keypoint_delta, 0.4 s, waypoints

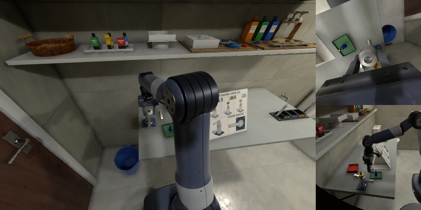R -52 484 495, 1 100 -1, -99 1 -13, 49. Base. Head -12 40. Camera 667, 0 65 76, 100 0 0

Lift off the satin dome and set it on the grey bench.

R518541419489500498509500501 B500500500 E499500
